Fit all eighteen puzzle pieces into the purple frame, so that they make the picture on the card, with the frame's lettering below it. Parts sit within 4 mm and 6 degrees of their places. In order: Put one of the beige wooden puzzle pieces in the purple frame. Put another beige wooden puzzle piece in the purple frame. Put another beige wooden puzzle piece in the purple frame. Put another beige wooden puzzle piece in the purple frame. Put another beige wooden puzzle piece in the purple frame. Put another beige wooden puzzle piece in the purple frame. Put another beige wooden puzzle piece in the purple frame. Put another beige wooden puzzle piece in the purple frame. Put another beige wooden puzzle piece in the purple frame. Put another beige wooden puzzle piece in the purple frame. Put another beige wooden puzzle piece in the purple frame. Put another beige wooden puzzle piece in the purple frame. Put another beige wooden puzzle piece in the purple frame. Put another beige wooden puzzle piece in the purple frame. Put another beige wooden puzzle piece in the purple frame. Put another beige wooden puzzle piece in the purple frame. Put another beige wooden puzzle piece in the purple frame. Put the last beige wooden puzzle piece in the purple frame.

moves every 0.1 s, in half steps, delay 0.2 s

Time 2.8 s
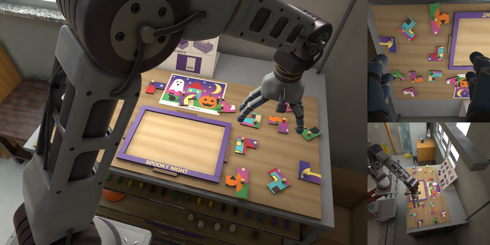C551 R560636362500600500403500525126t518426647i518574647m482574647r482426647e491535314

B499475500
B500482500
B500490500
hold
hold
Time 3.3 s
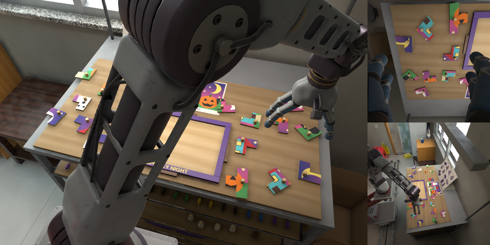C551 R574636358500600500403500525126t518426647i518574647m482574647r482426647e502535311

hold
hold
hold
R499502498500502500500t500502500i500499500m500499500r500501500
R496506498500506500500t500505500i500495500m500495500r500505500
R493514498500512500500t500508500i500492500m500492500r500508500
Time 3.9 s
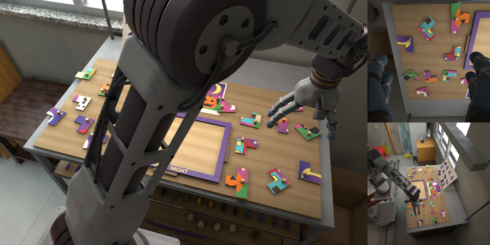C551 R574637358500600500403500525126t518427647i518574647m482574647r482426647e502535311

R489520496500516500500t500510500i500490500m500490500r500510500
R486526496500520500500t500510500i500489500m500489500r500511500
R484528493500524500500t500508500i500489500m500489500r500511500
R484530493500526500500t500506500i500489500m500489500r500511500
R484530493500526500500t500505500i500489500m500489500r500511500
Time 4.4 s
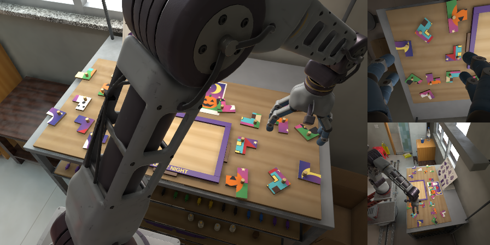C551 R571642357500600500408500539102t518440647i518559647m482559647r482441647e502535311

R482530494500524500500t500506500i500489500m500489500r500511500
R481532493500524500500t500507500i500489500m500489500r500511500
R484530493500526500500t500508500i500489500m500489500r500511500
R484530493500526500500t500508500i500489500m500489500r500511500
R484530493500526500500t500508500i500488500m500488500r500512500
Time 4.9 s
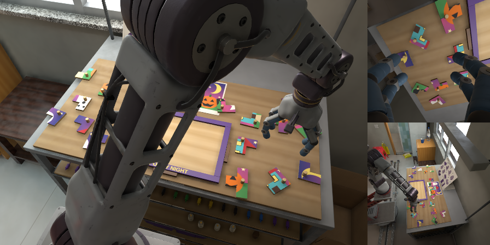C551 R567649355500600500419500558077t518450647i518543647m482543647r482457647e501535311

R482530491500524500500t500509500i500488500m500488500r500512500
R482530491500524500500t500508500i500488500m500488500r500512500
R482530491500526500500t500509500i500494500m500494500r500506500
R482530491500526500500t500510500i500494500m500494500r500506500
R482530491500526500500t500511500
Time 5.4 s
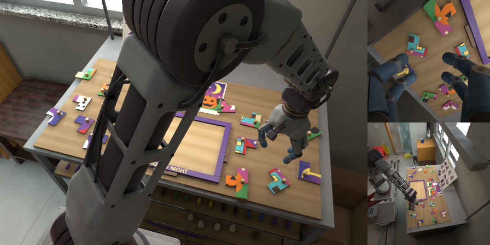C551 R562657353500600500434500575048t518463647i518527647m482527647r482473647e502535312

R482530491500524500500t500505499i500497499m500497499r500503499
R482530491500524500500t500504499i500492498m500492498r500508498
R482530491500526500500t500502500i500499500m500499500r500501500
R480530491500526500500t500501500i500499500m500499500r500501500
R481530493500526500500t500505499i500497499m500497499r500503499
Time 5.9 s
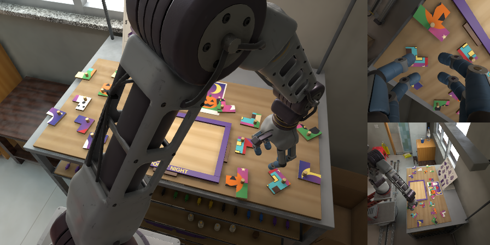C551 R558665351500600500452500588031t518473646i518521646m482521646r482479646e503536313

R481530493500524500500t500503500i500502500m500502500r500498500
R482530491500524500500
R481530490500526500500
R481530490500526500500
R480530491500526500500
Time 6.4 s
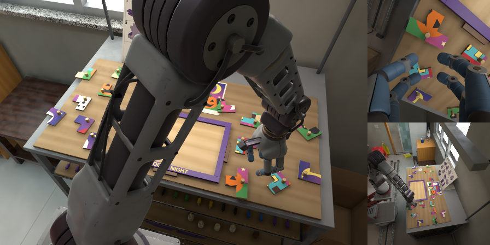C551 R553672349500600500472500596030t518476646i518523646m482523646r482477646e504537314

R480530491500524500500
R480530491500524500500
R484526493500520500500
R486520493500518500500
R492514496500512500500
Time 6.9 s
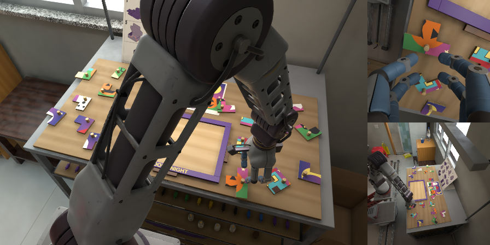C551 R548680347500600500493500600031t518476647i518523646m482523646r482477646e506539316

R495508497500508500500
R497504500
hold
hold
R503512497t500503500i500497500m500497500r500503500
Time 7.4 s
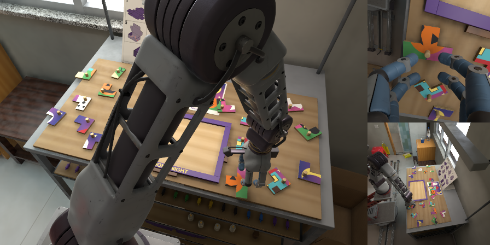C551 R547682346500600500499500600031t518476647i518523646m482523646r482477646e506539317

R505526496t500505500i500496500m500496500r500504500
R507534496i500496500m500496500r500504500
R503530497t500505500i500496500m500496500r500504500
R502522499502500499500t500505500i500496500m500496500r500504500
R500514500t500505500i500496500m500496500r500504500
